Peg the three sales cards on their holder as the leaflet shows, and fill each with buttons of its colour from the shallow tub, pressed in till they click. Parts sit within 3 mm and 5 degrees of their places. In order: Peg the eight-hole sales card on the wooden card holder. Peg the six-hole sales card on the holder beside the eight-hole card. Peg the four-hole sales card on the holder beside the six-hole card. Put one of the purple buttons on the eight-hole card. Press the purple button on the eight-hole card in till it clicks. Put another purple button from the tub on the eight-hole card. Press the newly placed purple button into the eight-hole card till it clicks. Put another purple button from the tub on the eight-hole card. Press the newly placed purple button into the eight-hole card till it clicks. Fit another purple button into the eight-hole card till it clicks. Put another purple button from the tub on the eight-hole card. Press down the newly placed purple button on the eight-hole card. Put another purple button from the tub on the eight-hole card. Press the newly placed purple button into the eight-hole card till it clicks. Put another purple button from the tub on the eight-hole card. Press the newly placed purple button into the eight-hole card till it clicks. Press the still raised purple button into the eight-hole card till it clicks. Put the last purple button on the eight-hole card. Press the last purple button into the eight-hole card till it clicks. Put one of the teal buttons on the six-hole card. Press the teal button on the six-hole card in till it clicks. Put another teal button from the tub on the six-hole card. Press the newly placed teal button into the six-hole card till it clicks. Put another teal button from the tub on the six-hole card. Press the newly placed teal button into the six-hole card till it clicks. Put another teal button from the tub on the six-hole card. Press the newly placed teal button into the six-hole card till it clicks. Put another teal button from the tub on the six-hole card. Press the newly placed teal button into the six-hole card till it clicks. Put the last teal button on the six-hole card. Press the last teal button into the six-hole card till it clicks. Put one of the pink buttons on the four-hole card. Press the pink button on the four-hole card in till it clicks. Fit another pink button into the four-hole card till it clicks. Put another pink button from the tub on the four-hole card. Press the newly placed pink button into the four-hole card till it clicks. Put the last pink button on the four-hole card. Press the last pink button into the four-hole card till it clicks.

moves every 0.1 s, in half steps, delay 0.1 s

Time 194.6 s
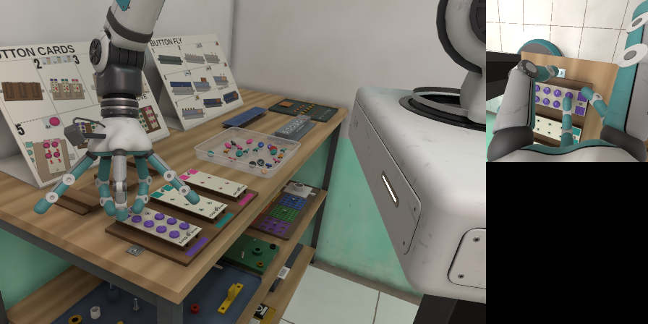C524 R457580378510591461476540588054t500465646i612463629m520528647r479529646l387463629e503438377

R502506501
R502508501
R502510501
hold
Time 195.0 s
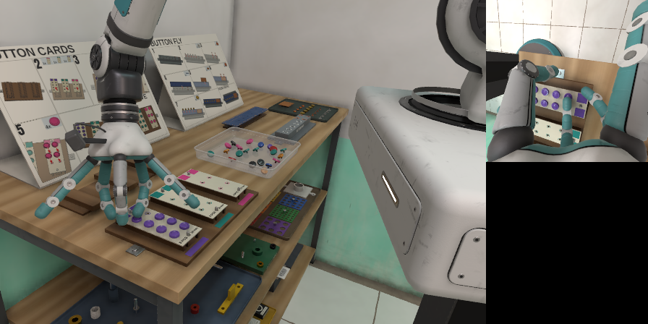C524 R457582378510591461476541588054t500465646i612463629m520528647r480528646l387463629e502440378

hold
hold
Rr499503502
R501500496
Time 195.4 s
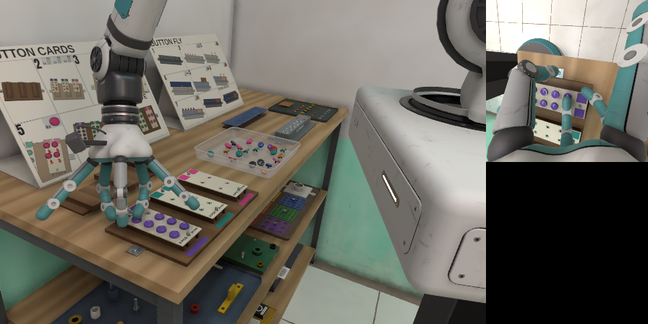C524 R457582378510592461476540588053t500465646i612463629m520528647r480527645l387463629e502440378

R502494494
R504488495r499504502
R503486497
R505488497r500500499
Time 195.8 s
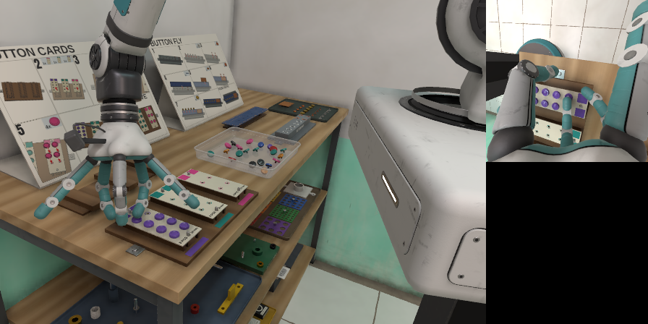C524 R457581378510592461476540588055t500465646i612463629m520528647r479530647l387463629e502439377

R514494494
R524498491
R528500490r500499500
R528500490
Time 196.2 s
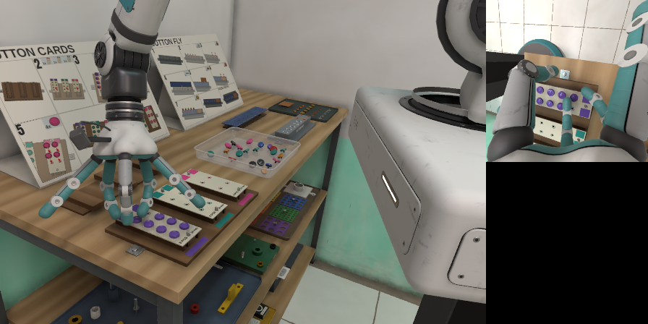C524 R461580376510591461476540588054t500465646i612463629m520528647r479529646l387463629e504437377

R517500493
R507502498
R502504501
R502506501
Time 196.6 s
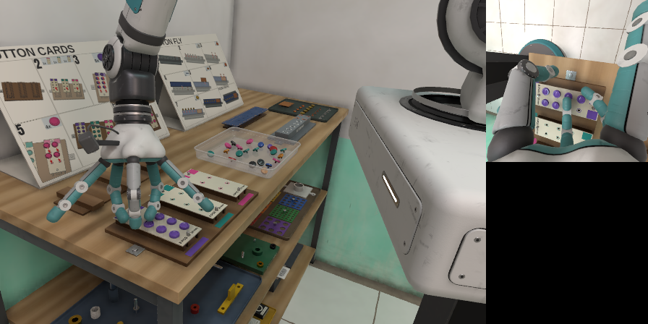C524 R463581375510591461476541588054t500465646i612463629m520528647r479528647l387463629e505436376

R502508501
R502508501
hold
R503504499
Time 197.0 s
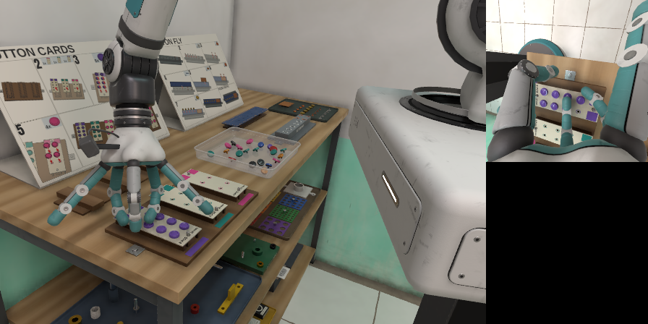C524 R463582375510591461476540588053t500465646i612463629m520528647r480527646l387463629e504437377

Rr500502501
Rr500503501
R504498499
R510484509r499504502
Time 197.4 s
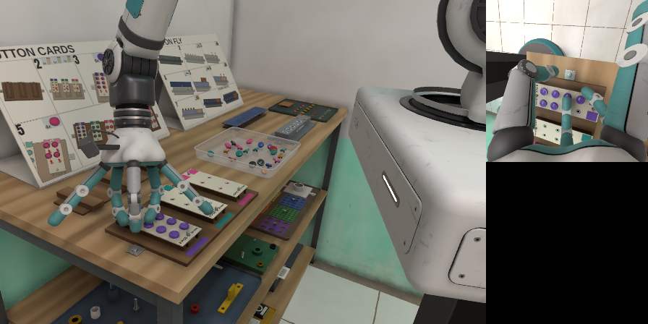C524 R463582375510592461476540589053t500465646i612463629m520528647r480526646l387463629e504437377

R519472527498498499500t500498500m501502500r498505502
R536470553500492500500t500495500m503504500r496505501
R548478574502484501500t500491500m505507500r495506500
R555488584502482501500t500493500r496505499
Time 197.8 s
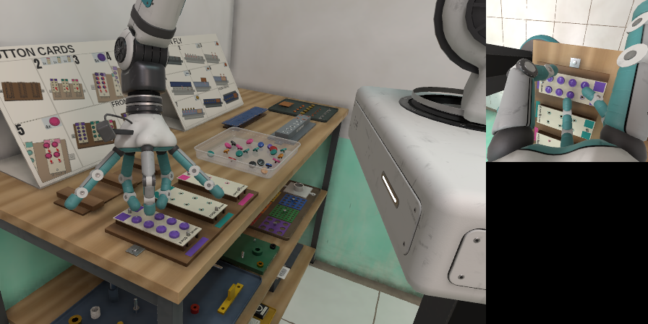C524 R470577385512592462471540587063t500460647i612463629m523531647r477533647l387463629e509434381

R554494588502482501500
R555496586502484501500
R555498586502484501500
R557500587503482499500
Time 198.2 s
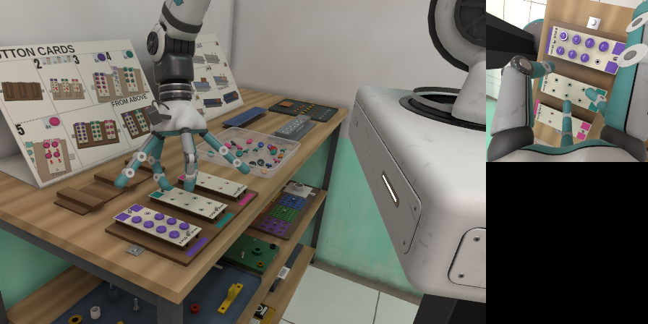C524 R480576402515592464462539584071t500456647i612463629m525535647r474536647l387463629e514434387

R557500587503482499500
R555500586504484501500
R555498584504484501500
R555498586502484501500
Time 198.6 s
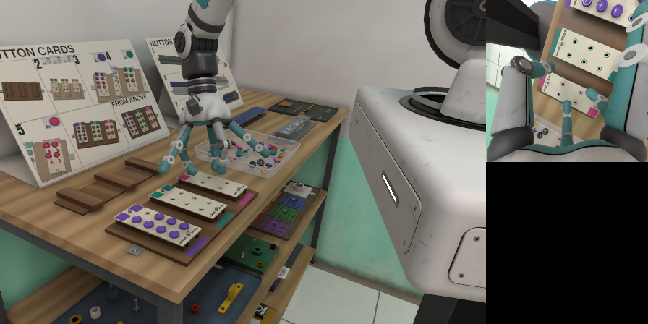C524 R492577421519593467451538579072t500456647i612463629m525535647r474536647l387463629e519436396

R555500586503484499500
R555500584503484499500
R555498584504484501500
R555498584504484501500
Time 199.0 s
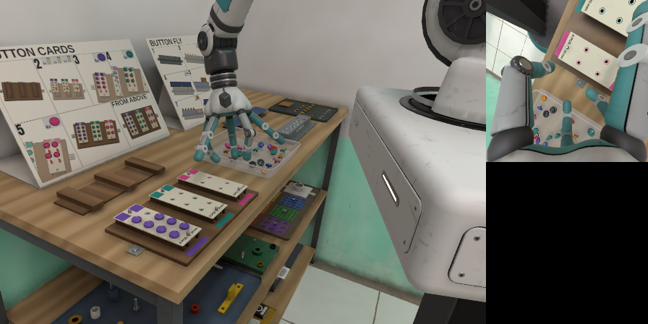C524 R503577439522593470442537573072t500456646i612463629m525535647r474536647l387463629e525439404

R555498584502484501500
R553500586502482501500
R555500586502482501500
R554502584504484501500
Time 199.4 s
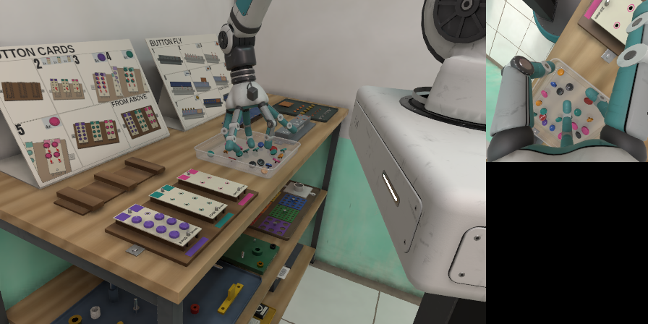C524 R515577458525593474433536565072t500456647i612463629m525535647r474536647l387463629e531444411

R552506581504484501500
R547512571502486501500
R538518558502490501500
R525522535503494499500
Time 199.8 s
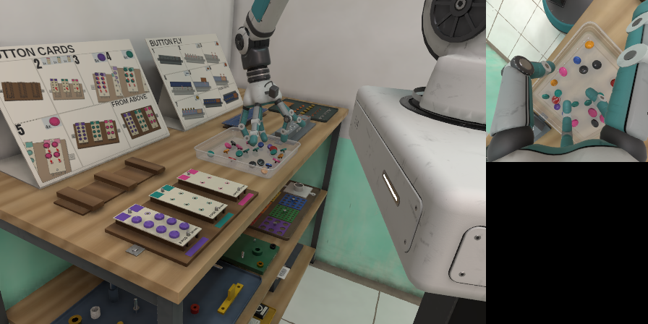C524 R525579475526594477426535558072t500456647i612463629m525535647r474536647l387463629e536451418

R512522516
R505514504
hold
hold
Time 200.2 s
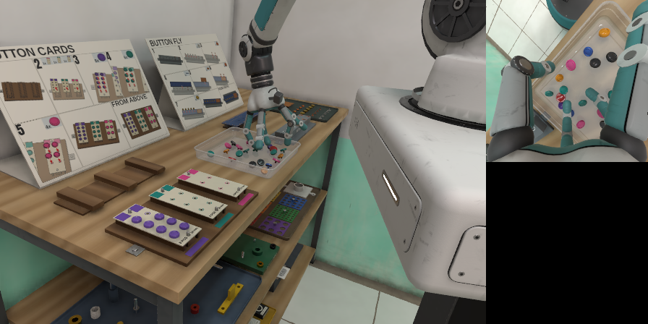C524 R528583479527594479426535557072t500456646i612463629m525535647r474536647l387463629e537456421

hold
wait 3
R499498497
hold
hold
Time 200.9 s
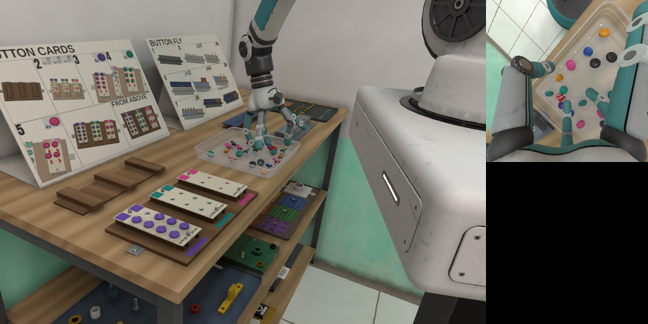C524 R527583479527594479426535557072t500456647i612463629m525535647r474536647l387463629e537456421

hold
R501512496
R501524496
R501524498
R502514501
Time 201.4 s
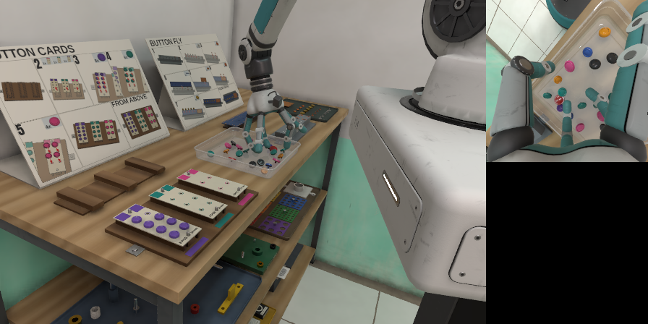C524 R527586479527594479426535557072t500456646i612463629m525535647r474536647l387463629e537457422

R506506500
R513500500
R514498502
R516498503
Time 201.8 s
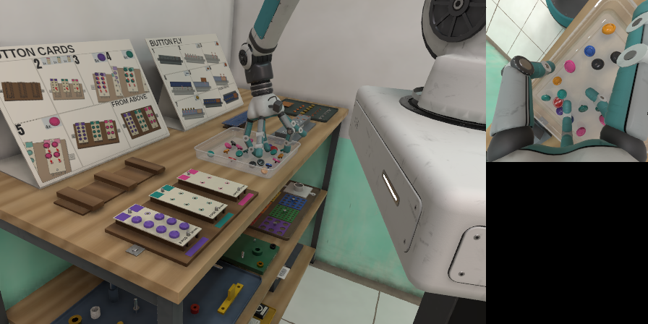C524 R528588479527594479426535557072t500456646i612463629m525535647r474536646l387463629e537459423

R516498503
R512496502
R504496499
R497490497
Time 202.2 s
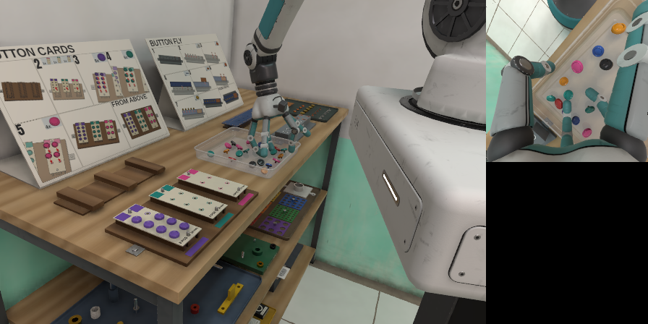C524 R531588480527594479426535557072t500456646i612463629m525535647r474536646l387463629e538459423

R495476496
R499464497
R501472496
R501488496
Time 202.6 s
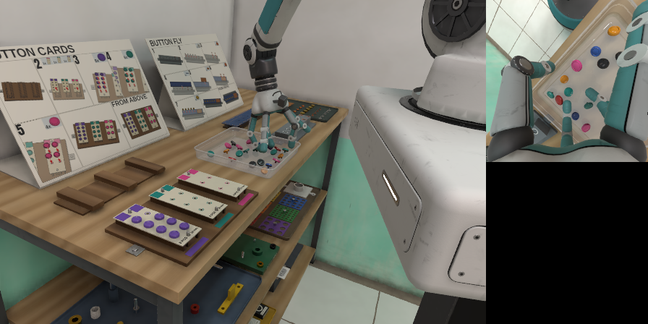C524 R530584480527594479426535557072t500456646i612463629m525535647r474536646l387463629e538456422

hold
hold
R500492500500508500500
R500486500500516500500t500502500m499498500r501499500
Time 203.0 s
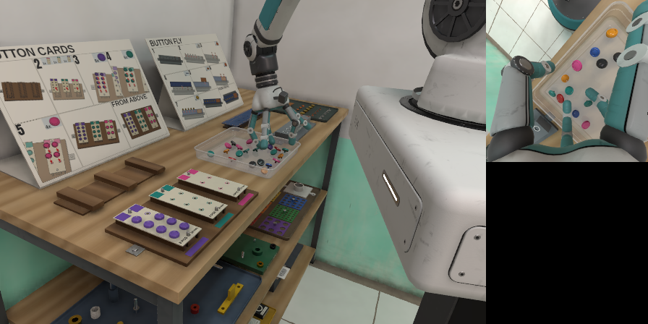C524 R530582480527594479426535557072t500456646i612463629m525535647r474536646l387463629e539455422

R501488498500526500500t500505500m497495500r503496500
R499490497498534499500t500508500m495493500r505493500
R498492499498538499500t500510500m497496500r506491500
R498494499498538499500t500505500m497496500r503496500
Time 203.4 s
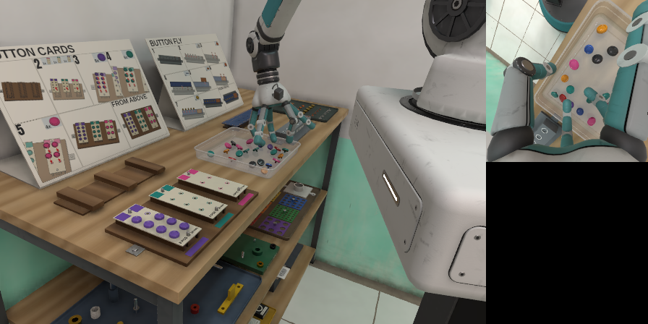C524 R530580480523594474437535569063t500460646i612463629m523532647r477533646l387463629e540456422

R497494501498538499500t500504500m497496500r503496500
R497494501498538499500t500506498i499501501m495494498r503496498l501500501
R497492501498538499500t500501500i500500499m499499500r500499500l500500499
R499494502498538499500t500504499i500501500m497497499r502497499l501500500
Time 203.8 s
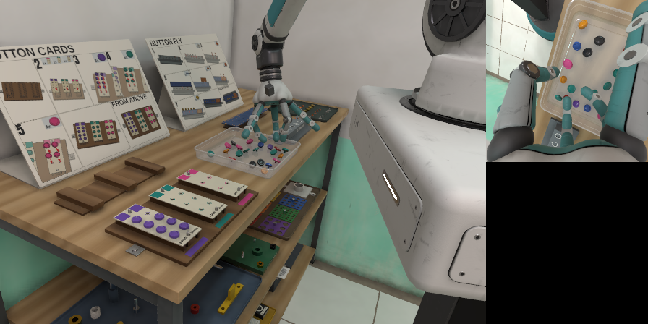C524 R529579480515593466462537585047t500469646i612464630m519526646r481526646l387463629e543458424

R499494504496536499500t500498501i501500499m501501501r499501501l499500499
R497494503496536499500r500500501l496499497
R497494503498538499500l496499496
R499494504499538502500l498499498
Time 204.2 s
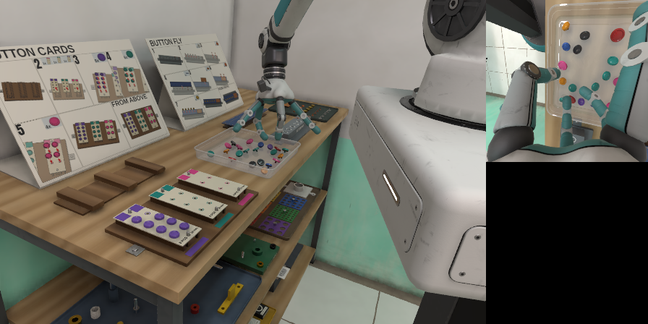C524 R528579481507592462484539591047t500469646i613464629m518526647r481526646l389464631e544460426

R499496504497538501500
R496496505497538501500
R498496506497538501500
R498496506497538501500
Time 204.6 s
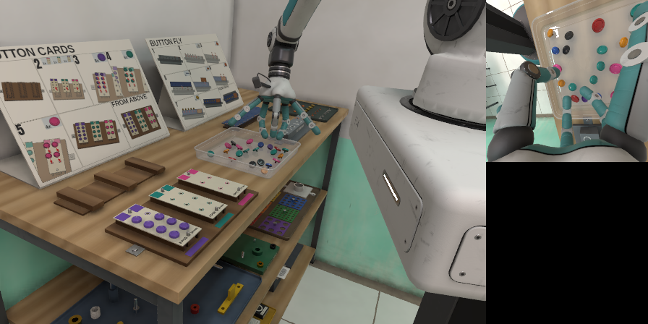C524 R527578482495592460510540591048t500468646i613464629m519526647r481526647l387463629e547460427

R498496506497538501500
R498498508497538501500
R498496508499536502500
R498498506499536502500
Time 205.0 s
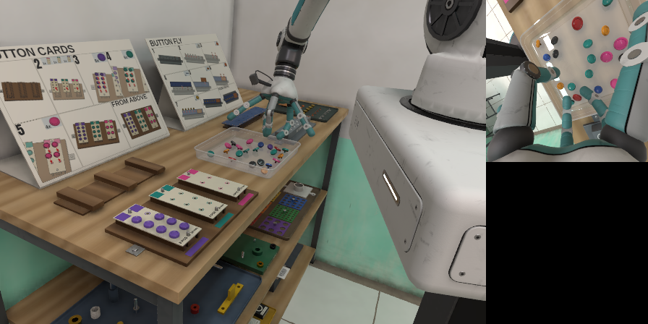C524 R526578484484591461535542584048t500468646i613464629m519526647r481526647l387463629e551460427

R498496506497538501500
R500498508497538501500
R500498508499538502500
R500498506499538502500
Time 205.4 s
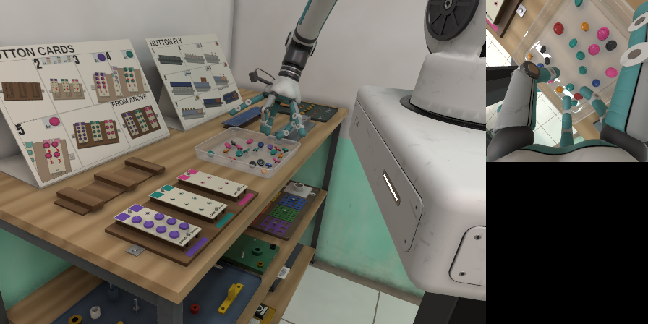C524 R525577486473590466556544570048t500468646i613464629m519526647r481526647l387463629e554459427

R500498506499538502500
R498498508499538502500
R498498508499538502500
R500500506499538502500
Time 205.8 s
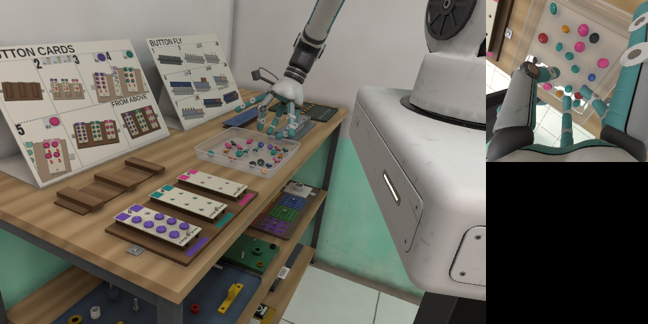C524 R524577488463589474573545551048t500468646i613464629m519526647r481526647l387463629e556456426

R502500507499538504500
R501498509499536504500
R500500508499536502500
R500500508499538502500
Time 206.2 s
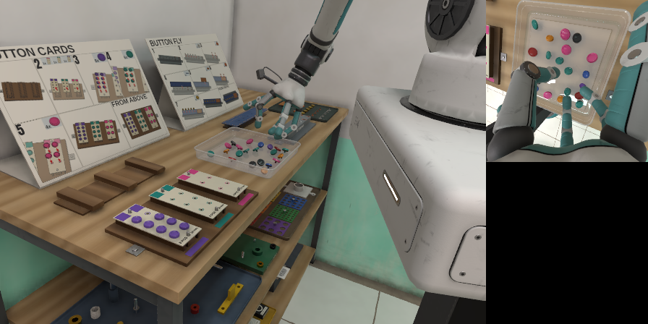C524 R524578491456588485584547529048t500468646i613464629m519526647r481526647l387463629e558453425

R500500506501538503500
R502500507501538503500
R503502505499538502500
R501502504499538502500
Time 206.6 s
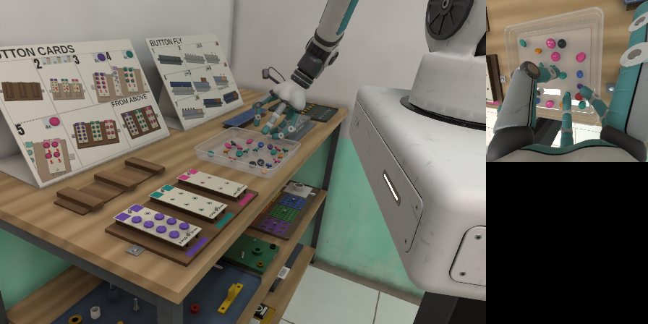C524 R524578493452588498588548504048t500468646i613464629m519526647r481526647l387463629e559450423

R500500506501538503500
R500502506501538503500
R503502505501538503500
R503502505501536503500
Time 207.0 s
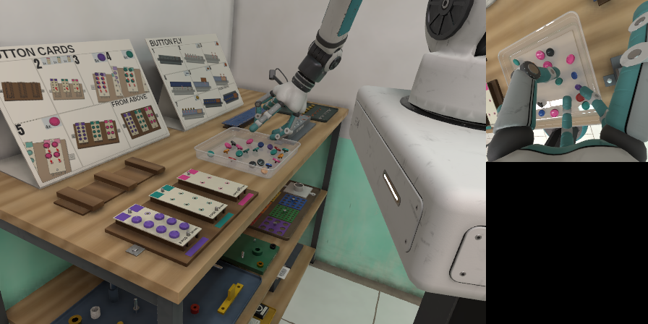C524 R524579495452587511584550479048t500468646i613464629m519526647r481526647l387463629e559447422

R501504503501536503500
R501504503502538501500
R501502503502538501500
R501502503502536501500
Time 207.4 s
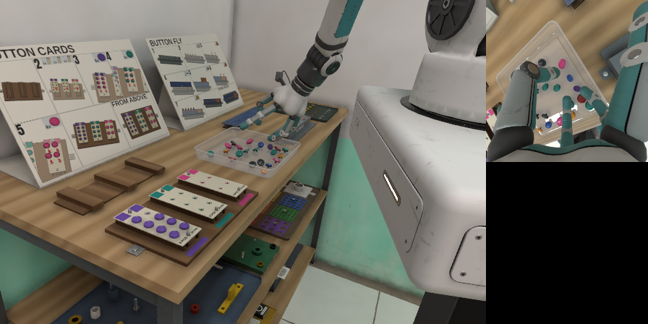C524 R525580497455586525575551457048t500468646i613464629m519526647r481526647l387463629e558445420

R501506503502534501500
R501506503502528501500
R500506500502520501500
R501506498502512501500
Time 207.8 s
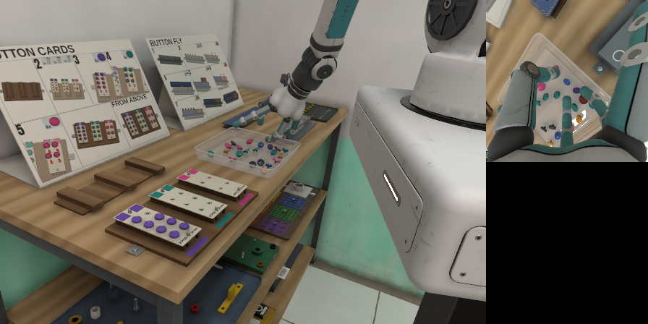C524 R525581498462585536562552441048t500468646i613464629m519526647r481526647l387463629e556443419

R503504499
hold
R501498498
hold
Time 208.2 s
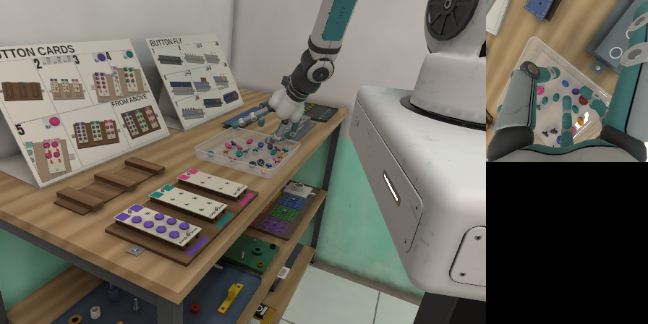C524 R525582498464585539558553438048t500468646i613464629m519526647r481526647l387463629e555444419

R499498497500502500500
R496502501500510500500
R492506504500518500500
R493514502500514500500
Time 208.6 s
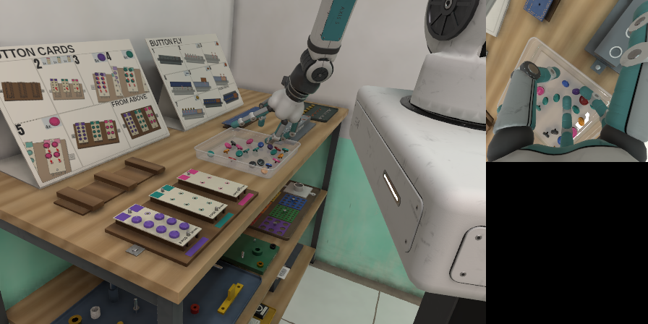C524 R525583498465585540556553436048t500468646i613464629m519526647r481526647l387463629e555444419

R496518499
R501518498
R503512499t500501500m499498500r501498500
R503508497
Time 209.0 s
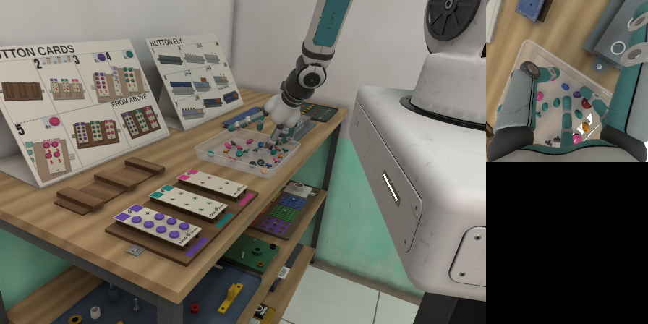C524 R524586499468585541552552433048t500468646i613464629m519526647r481526647l387463629e553446420

R504504495t500503499i497501503m498497499r502498499l502501502
R504502495t500502500i500499500m498498500r502498500l500500499
R504502495t500505500m496496500r504495500
R504504493t500508500i501499499m495493500r505493500l499500499
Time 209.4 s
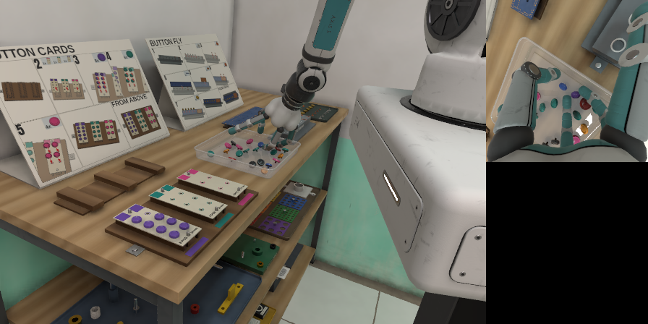C524 R525588499468585542552553433043t500470646i611464630m517524646r483524646l389464631e553447421

R504504493t500510500m494491500r506491500
Rt500509501m496495500r504496500l499500500
Rt500504500m495496499r505496499
Rr504498499
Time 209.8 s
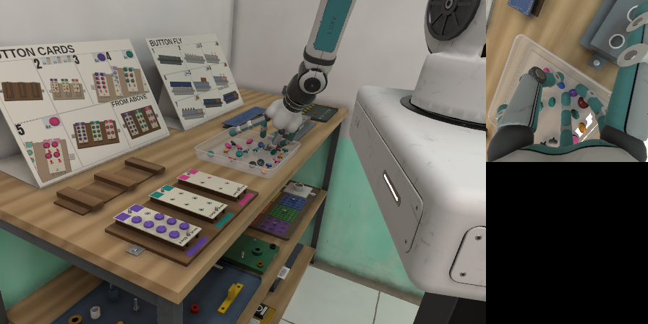C524 R525589498468585542552553433027t500480646i613463629m515517648r485517648l387463629e554447421

Rt500502499i498501502m494496498r506496498l502501502
Rt500502499i496502503l504501503
Ri496502504l504501504
Ri495502504l504501503
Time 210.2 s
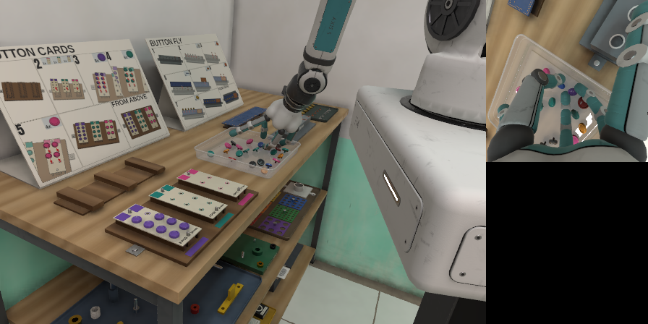C524 R525589498468585542552553433023t500483646i610464632m515514647r486515647l390464631e553447421

Ri495502504l505502504
Ri497501502l504501503
Ri497501502l504501503
hold
hold
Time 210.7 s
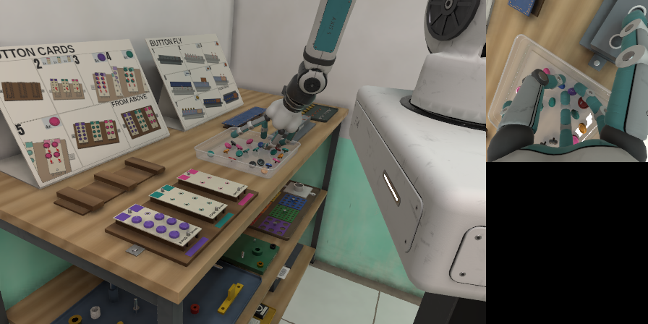C524 R525589498468585542552553433022t500483645i604466636m515514647r486514647l396466636e553447421

R501494498
R501490498
R501484498
R501476496
R501472496
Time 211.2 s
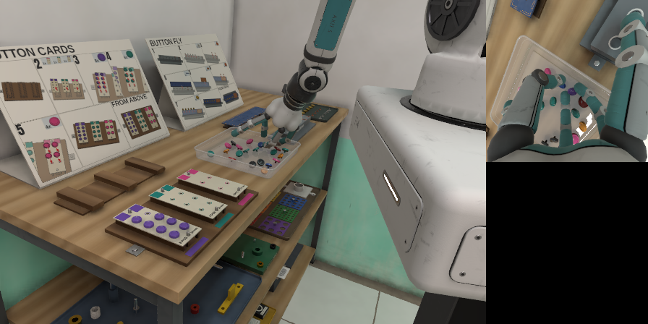C524 R525587498468585542552553433022t500483645i604466636m515514647r486514647l396466637e554445420

R501480498
hold
hold
hold
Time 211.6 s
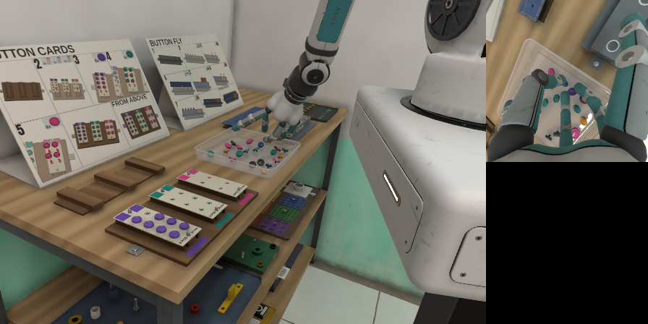C524 R525584498468585542552553433022t500483645i604466636m515514647r486514647l396466637e554444419

R499512497
R499524497
R501524498
R500512500
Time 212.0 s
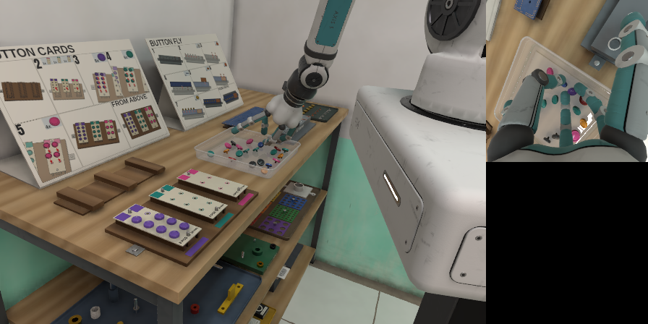C524 R525587497468585541552552433022t500483645i604466636m515514647r486514647l396466637e554446420

R501506498
R501502498
R501500498i502499499m495499498r505499498l498500498
Rt500498501i506498495m497501499r503501499l494498495
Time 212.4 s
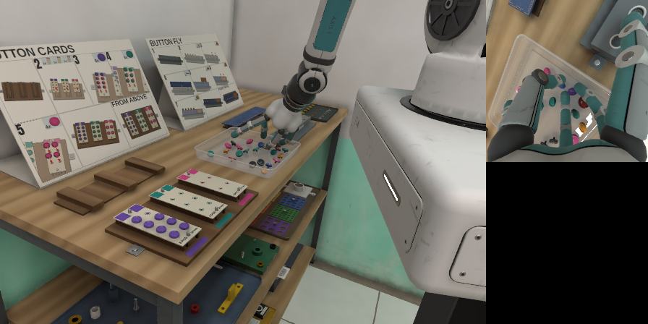C524 R525589498468585541552553433022t500483645i604466636m515514647r486514647l396466637e553447421

Rt500496501i508497493m498503499r502503499l491497493
R498496499i507498494r503502499l493498495
R497496501t500495500m499506499r501505499l496499496
R497496501t500498500m497504499r503503499
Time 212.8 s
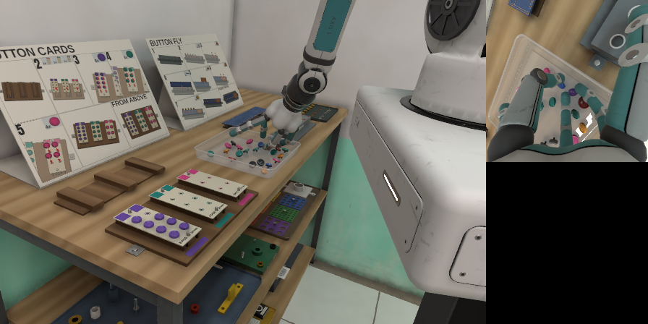C524 R525589498468585542552553433027t500480646i611464631m515516647r485516647l388464630e553447421

R499496502t500496500m498506499r501505499l499500499
R499494502l496499496
R497494501t500494500m500506499r499505499l496499496
R497496501t500497500m499503499r500503499
